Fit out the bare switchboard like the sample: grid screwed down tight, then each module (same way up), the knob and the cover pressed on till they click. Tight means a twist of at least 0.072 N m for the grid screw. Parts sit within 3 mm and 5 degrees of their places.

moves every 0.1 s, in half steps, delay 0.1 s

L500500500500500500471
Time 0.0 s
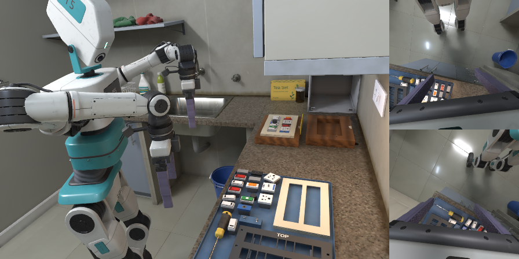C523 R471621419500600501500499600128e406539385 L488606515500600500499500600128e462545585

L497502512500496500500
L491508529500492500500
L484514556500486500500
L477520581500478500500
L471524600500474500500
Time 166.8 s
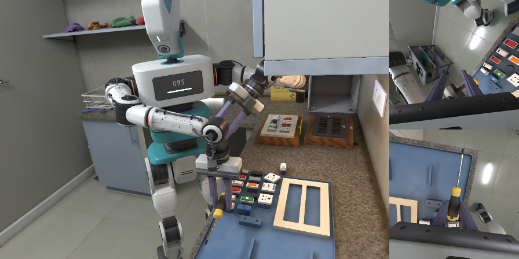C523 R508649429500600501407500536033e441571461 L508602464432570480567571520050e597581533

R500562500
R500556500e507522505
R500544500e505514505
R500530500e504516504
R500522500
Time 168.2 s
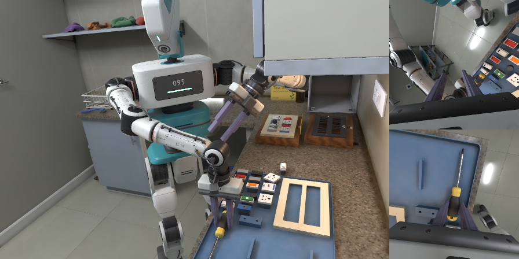C523 R508666429500600501407500536033e443581463 L508602464432570480567571520050e598581533

R500498500 L527538507520482484500
R500480500 L544560511531470476500
R500458500 L556576516539462469500
R498430500 L563582519538456463500
R488412501 L562584517536452460500
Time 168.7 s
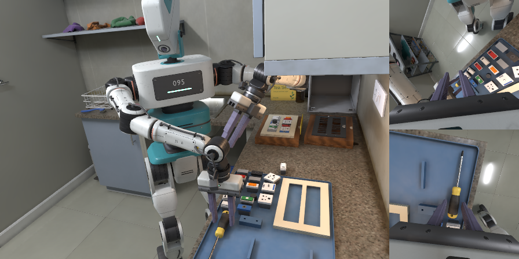C523 R508661429501600501407500536046e442579462 L518614466449585485570551549031e598578533

R454416505e437442479 L565582519532450460500e492496483
R417432512 L564580517527450459500e487492475
R389452515 L558578517522452461500
R375470519 L550574514514458466500
R371476519e368474503 L531568510509474477500
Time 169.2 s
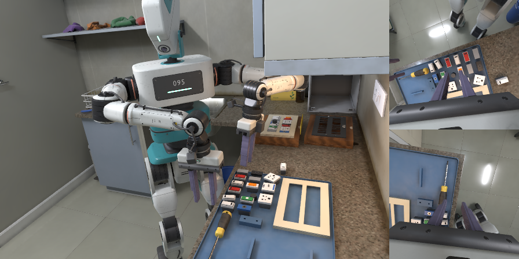C523 R492641431501600500407501536046e421565456 L535637471489599497548508587031e595577527

R371474519500498502500 L515562504505488489500
R370476521 L504550502500496496500
R370476521 L500538500
R369476519 L500520500500500500500
R371478519e390494557 L500506500
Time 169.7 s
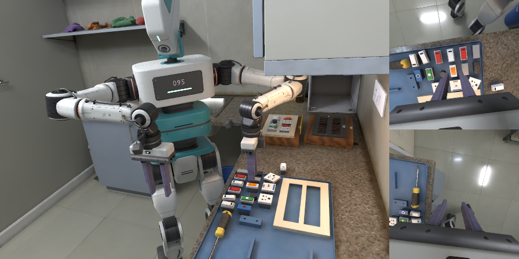C523 R456634436501600499407501536046e385561462 L540653473500600500537500593031e593582526

R381478518
R397482516
R425488511
R452492506
R476496503
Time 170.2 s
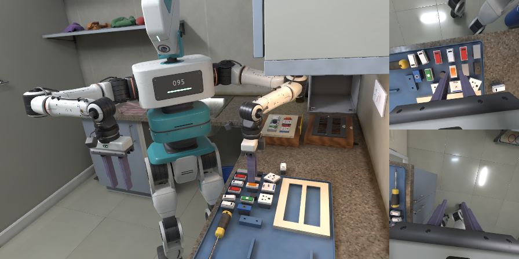C523 R427628440501600500407501536046e360561477 L540654473500600500537500593031e593583526

hold
hold
hold
L498516498
L496532496
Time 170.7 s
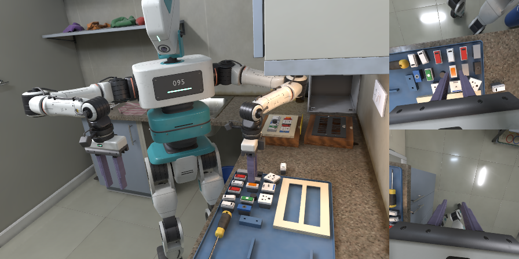C523 R424628441500600500407500536046e358562478 L540653473500600500537500593031e593583526

L498534498
L500530500
L500520500498502500500
L500510500
hold
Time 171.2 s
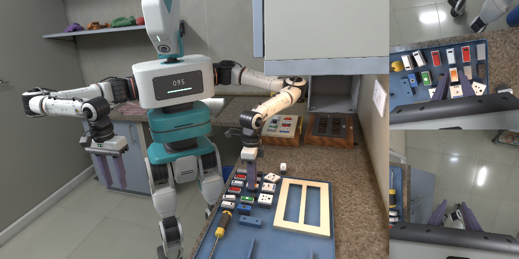C523 R424628441500600500407500536046e359562478 L539661472500600500537500593031e592586525

hold
L500500500500500500469
hold
hold
hold
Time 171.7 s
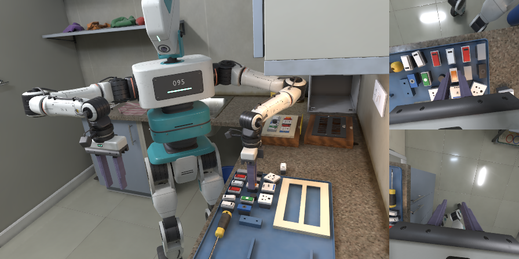C523 R424628441500600500407500536046e359562478 L539662472500600500538500593022e592586525

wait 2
L500484500
L500464500
L500444500e504472498
L500430500e504462496
L500424500
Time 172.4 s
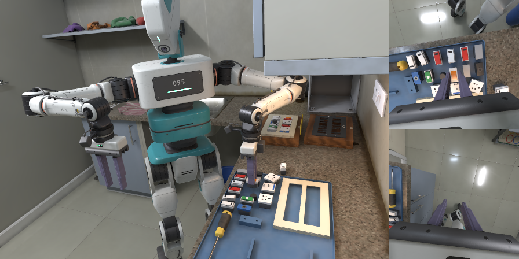C523 R424628441500600500407500536046e359562478 L539654472500600499538501593022e593583525

L500428500
L500446500
L500466500
L500484500
hold
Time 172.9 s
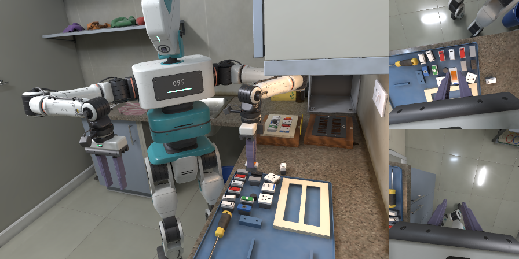C523 R424628441500600500407500536046e359562478 L539638472500600499538500593022e593576525

hold
hold
B499500497
B497500489
B495500477
L498498500 B492500464
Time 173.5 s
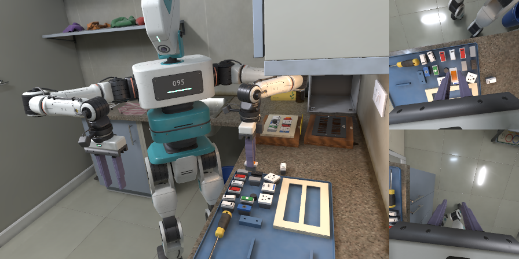C523 R422628442500600500407500537046e357562480 L538637472500600500539500592022e592576523

R496500500 B490500453
B488501444
L500500498 B486501437
R500500502 L500500498 B484501432
B484501428
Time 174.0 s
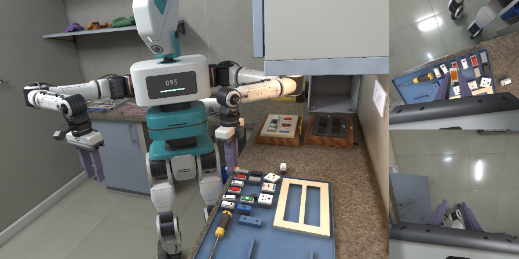C523 R399628458500600500416500554046e342562509 L518637466500600500556500583022e581575506

B483501426
B483501426
B484501428
B486501433
B487501440
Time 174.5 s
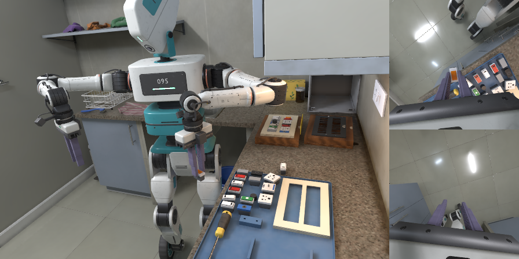C523 R371628491500600500434500576046e331562555 L487637464500600500577500564022e559576485

B488501448
B490501458
B493500469
R502500496 L502500500 B496500481
hold
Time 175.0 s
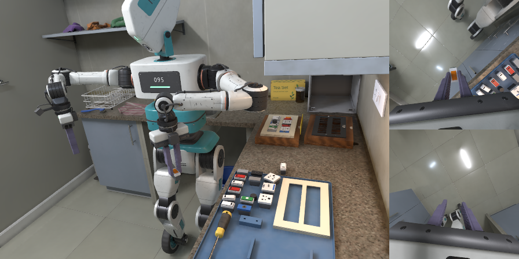C523 R358628516500600500450500586046e331562587 L468637468500600499587500549022e542575475

B500500506
L502502498 B500500520
B500500534
R502500498 L504500500 B500500546
B500500556
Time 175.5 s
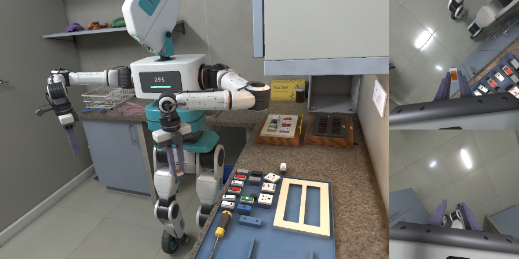C523 R361628511500600500446500584046e331562580 L473637468500600499585500552022e548576479

R502500498 B500500564
L500500502 B500500569
B500500571
B500500571
B500500567
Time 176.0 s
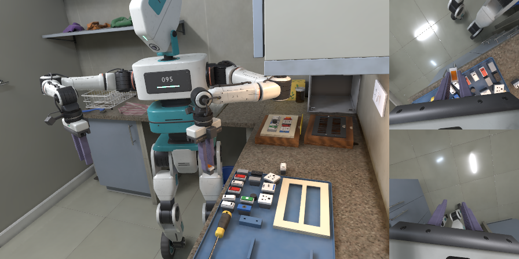C523 R383628487500600500427500568046e337562546 L502637474500600499570500572022e572576502

B500500561
L500500500 B500500552
B500500541
B500500529
R498500502 B500500515
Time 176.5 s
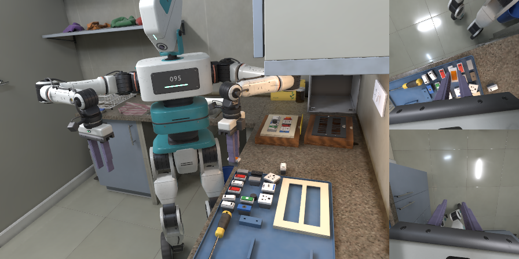C523 R407628470500600500414500550046e348562518 L526637484500600499552501585022e587576527

R496500502 L498500498
hold
hold
hold
hold
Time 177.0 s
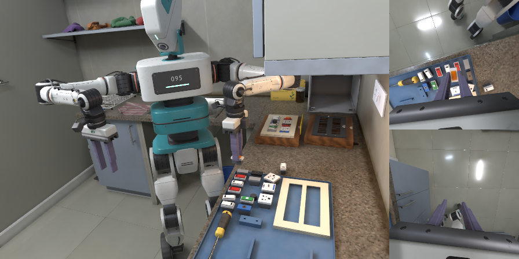C523 R409628469500600500412500548046e350562515 L528637485500600500550500587022e588576529

L516500512
L533500526
L555500544
L573500558502498500500
L587500568
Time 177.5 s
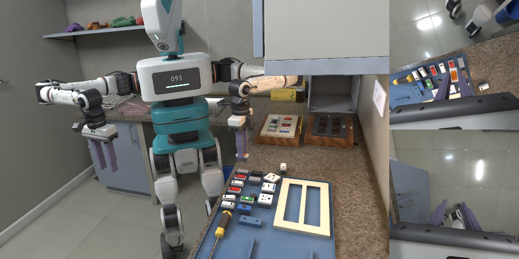C523 R409628469500600500412500548046e350562515 L537637492500600499550501587022e597576542

L595500573
L600500577500498500500
L600500577
L600500577
L600500577502498498500
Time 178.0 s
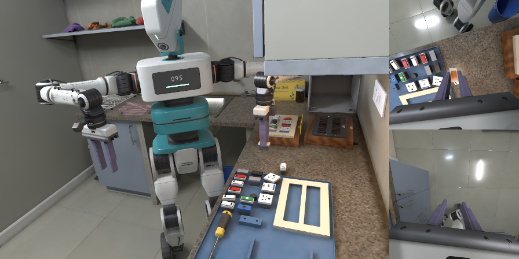C523 R409628469500600500412500548046e350562515 L564637513499600499548501587022e607573580

L600500577
L600500577502498500500e480488619
L600500577
L600500577502498498500
L600500577502498498500
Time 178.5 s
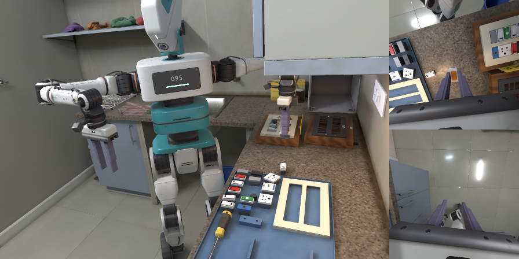C523 R409628469500600500412500548046e350562515 L589637533499600499547501588022e602570607

L599500575
L599500575500498498500e465496559
L600500577e469502546
L600500577e477502531
L600500577502498498500e486498518
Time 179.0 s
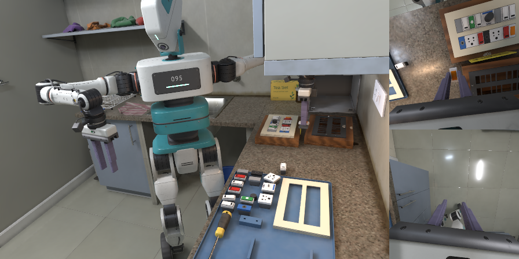C523 R409628469500600500412500548046e350562515 L617637555499600499545501589022e592568626

L599500575e491498511
L600500577e498500502
L601500575e505500493
L601500575502498498500e512504484
L601500575
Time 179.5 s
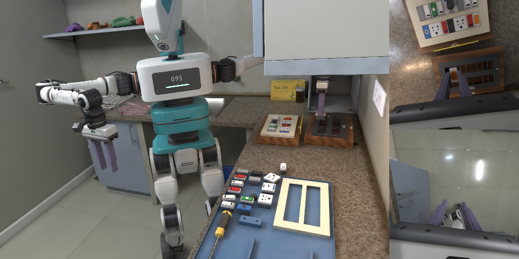C523 R409628469500600500412500548046e350562515 L644637577499600499544501590022e590568629

L599500573
L590502566
L581502559502498498500
L566514545
L541534527
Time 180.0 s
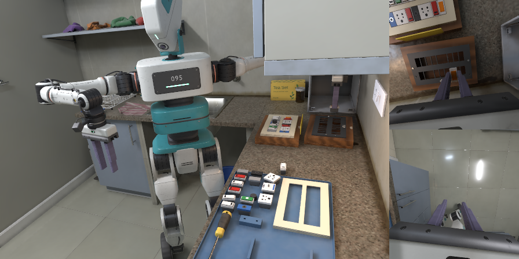C523 R409628469500600500412500548046e350562515 L671638598499600499543501590022e599570614

L521544512
L510542501
L504528498
L502512496
hold
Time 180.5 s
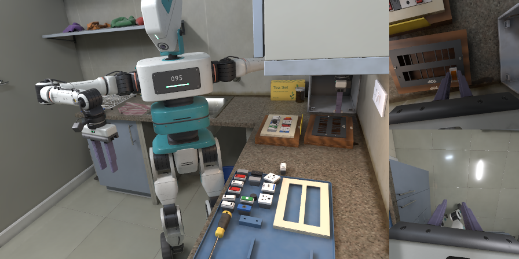C523 R409628469500600500412500548046e350562515 L675647601500600500543500590022e601572610

hold
hold
hold
L498512502
L496522504
L496524504
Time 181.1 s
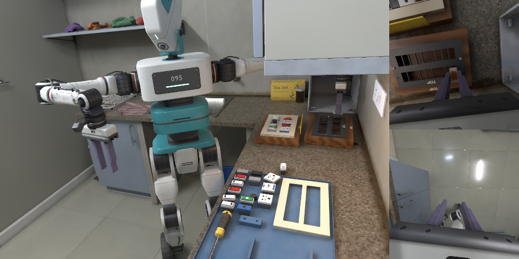C523 R409628469500600500412500548046e350562515 L675649601500600500543500590022e601573610

L498520502
L500512500
hold
L500500498
hold
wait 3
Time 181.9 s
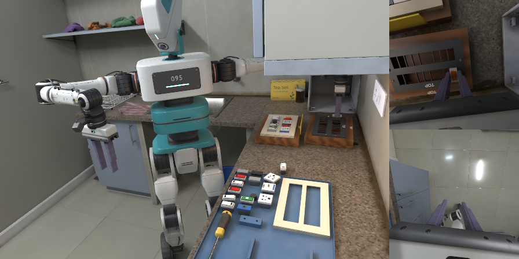C523 R409628469500600500412500548046e350562515 L675653602500600500543500590022e601574610

L500500496
hold
hold
L500510496
L500520496
L500524496
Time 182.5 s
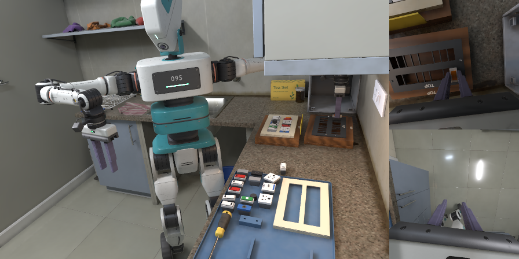C523 R409628469500600500412500548046e350562515 L675654601500600501543499590022e601574610

L500526496
L500530496
L500530496
L500530496
L500528496
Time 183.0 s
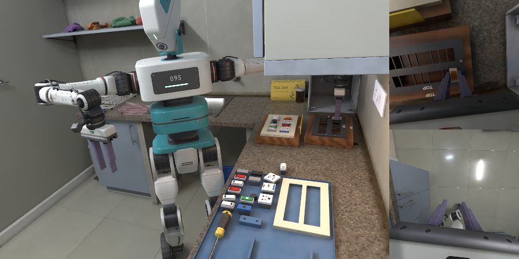C523 R408628469501600500412500548046e350562515 L675657602501600500543499591022e602576607

L500516496
L500502496
L500498496
hold
hold
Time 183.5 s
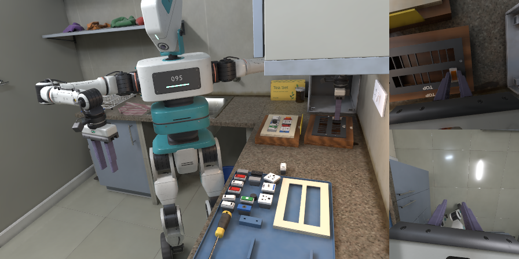C523 R409628469500600500412500548046e350562515 L675657601500600501543499590022e602575609

L500498496498502500510
L500498496498502500505
hold
hold
L498500500
hold
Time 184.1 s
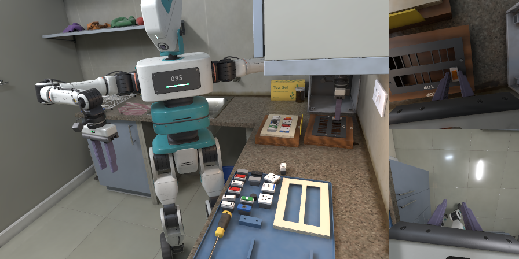C523 R409628469500600500412500548046e350562515 L675657601500600500544500590027e602575609

L498498500
L498480500
L498460498
L491442493500502500500
L480434484500504500527
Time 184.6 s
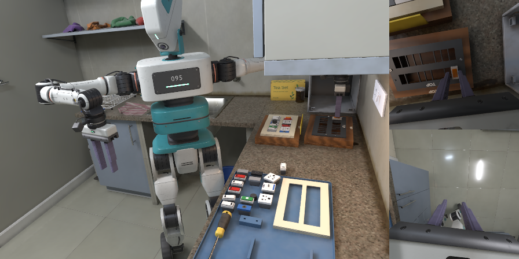C523 R409628469500600500412500548046e350562515 L674650600500600500544500590027e601574611

L456454465500512500500
L433482445500518500500
L420496433500522500500
L408500422500526502500
L402502417498528502500e479500529
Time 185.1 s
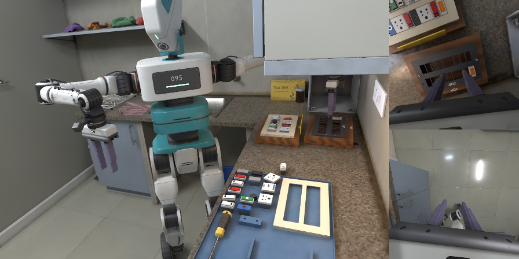C523 R409628469500600500412500548046e350562515 L659642587501600501557499582054e594569624

L399502415498528502500e490504515
L400502417498526502500e496500504
L401502415498528502500e502498498
L399502415500528504500e511502487
L399502415500528504500e518504478
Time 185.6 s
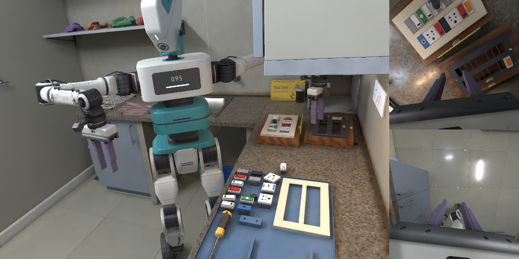C523 R409628469500600500412500548046e350562515 L632642564501600500577499564054e591568628

L399504415498528502500
L401502415498528502500
L402500417500528502500
L400502417500526502500
L402502417498526502500
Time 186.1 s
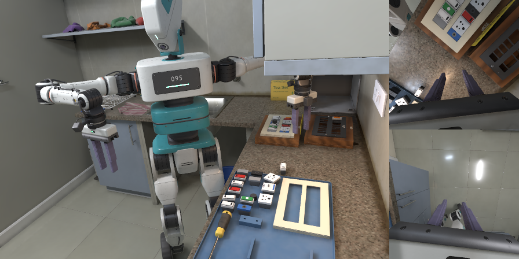C523 R409628469500600500412500548046e350562515 L604642540501600501591499541054e598568617

L402500417498528502500
L402500417500528502500
L402500417500528502500
L404500417498528502500
L404500419498526502500e501514375
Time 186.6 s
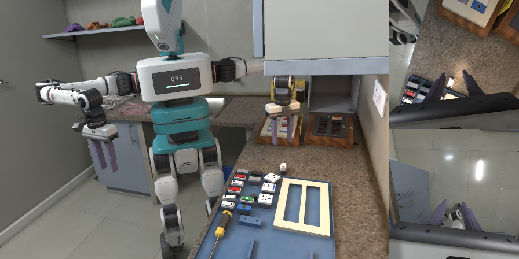C523 R409628469500600500412500548046e350562515 L577642517501600501599499516054e607572588

L404500419500526500500e489510370
L404500417498528500500e475508370
L402500417498528502500e461508374
L402500417498528502500e452506381
L402502417498528500500
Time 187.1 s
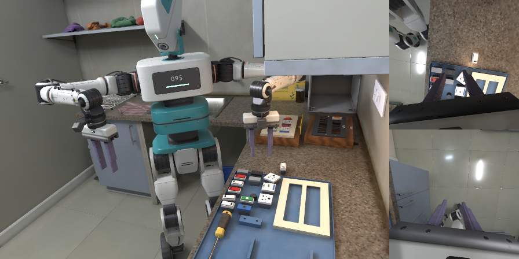C523 R409628469500600500412500548046e350562515 L547642491500600501599500487054e599575545

L404500417498528500500
L406500420498526500500
L411504424498524500500
L428518440498520502500
L460540466498512502500e464516472
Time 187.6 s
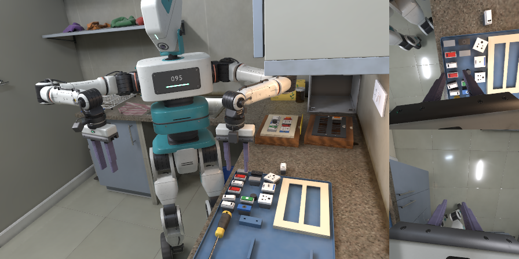C523 R409628469500600500412500548046e350562515 L524643472501600501594500465054e582577523

L486552487e487516491
L500546496
L502530500
L502514500
hold
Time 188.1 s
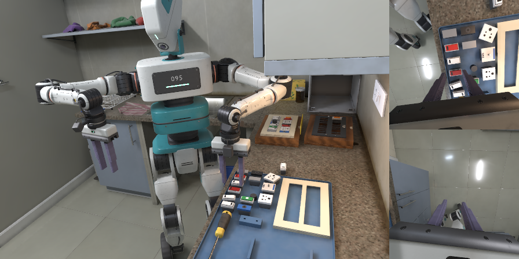C523 R409628469500600500412500548046e350562515 L521654469500600500593500462054e576581519

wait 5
L500500502
hold
hold
hold
L502514498
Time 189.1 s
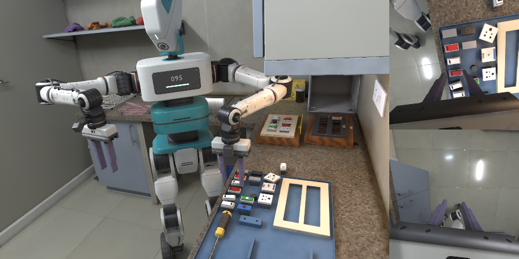C523 R409628469500600500412500548046e350562515 L521654469500600500593500462054e577581519

L505530495
L506534497
L504528500
L500518500
L500510500
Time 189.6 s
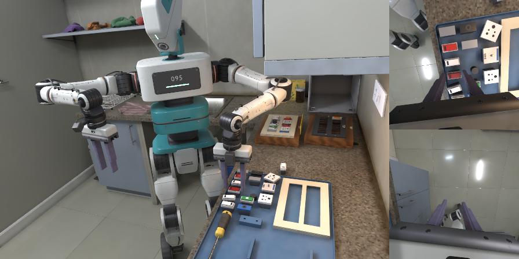C523 R409628469500600500412500548046e350562515 L522660468500600500593500462054e576584520

hold
L500502500
L500500500500500500460
L500500500500500500460
L500500498500500500460
hold
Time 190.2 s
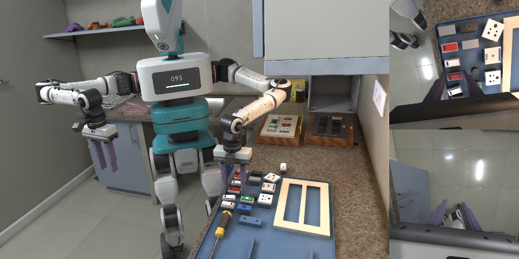C523 R409628469500600500412500548046e350562515 L522662468500600500593500462054e576585520

hold
L500500502500500500490
L500500502500500500490
L500500500500500500490
hold
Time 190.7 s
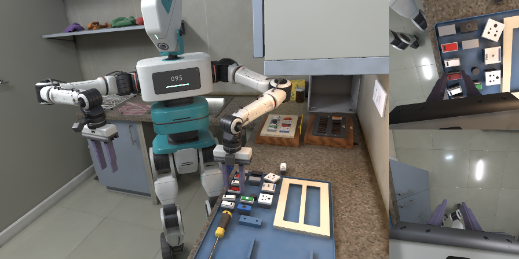C523 R409628469500600500412500548046e350562515 L522662468500600500593500462044e576585520

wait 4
L500480500
L500454500
L500428500
L504412504502498500500
L520414516502490500500e519456510
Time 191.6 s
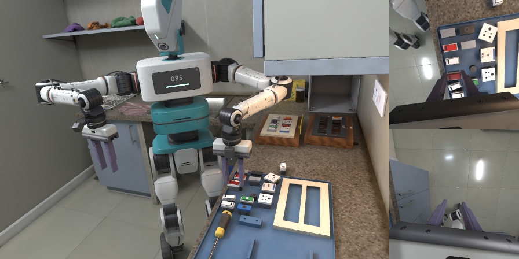C523 R409628469500600500412500548046e350562515 L522652468500600500593500462044e577581519

L540428534500476500500e540462532
L567458559500460500500e563480559
L589488574502448500500e576492582
L598504583504444500500
L600500583502442500500
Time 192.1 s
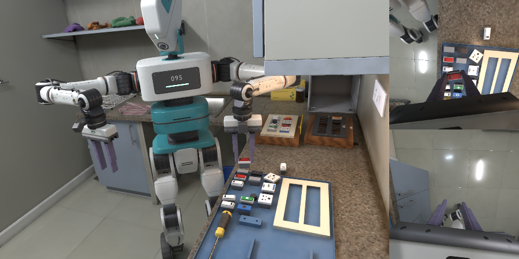C523 R409628469500600500412500548046e350562515 L539637482500600499600500496044e595574538

L601502585502442500500
L599502585502442500500
L598502583502442500500
L598500581502442500500
L598500583502442500500
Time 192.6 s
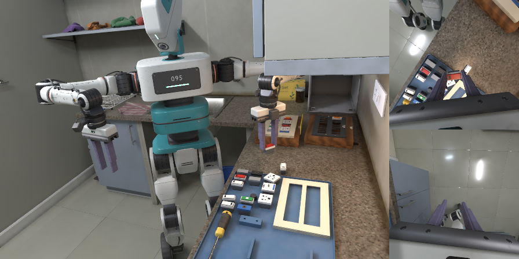C523 R409628469500600500412500548046e350562515 L564637504500600499589501545044e606573566

L598500583502442500500
L600500581502442500500
L600502581502442498500e481492611
L598502583500442498500e472498602
L598500583500442500500e466498591
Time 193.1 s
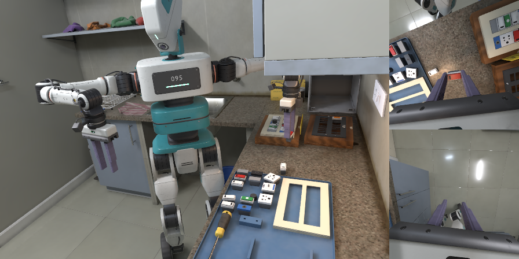C523 R409628469500600500412500548046e350562515 L591637527500600500551500586044e604570601

L600500581502442500500e468498574
L600500581502444498500
L598500581502444498500
L598500583502442500500
L598498583500442498500e479500531
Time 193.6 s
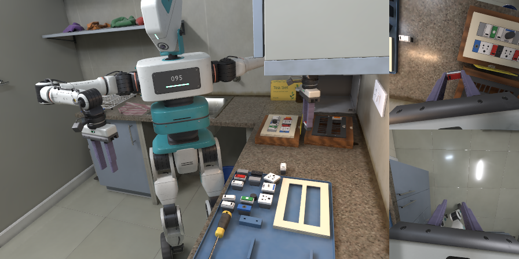C523 R409628469500600500412500548046e350562515 L619637550499600500497500600044e595569622

L600500581500442498500e486502520
L600500581502442498500e495498507
L600500583502444498500e500500500
L600500583502444498500
L600500581502442498500
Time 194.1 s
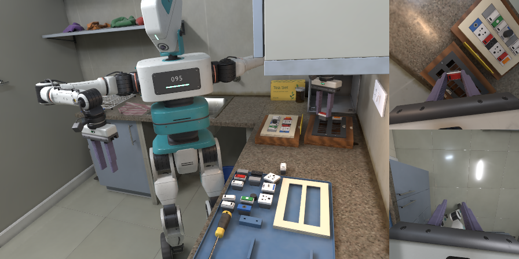C523 R409628469500600500412500548046e350562515 L646637574499600499444500583044e592569626

L598500579502442498500
L591504574502448498500
L566524551502464498500
L537542526502480498500
L517546506
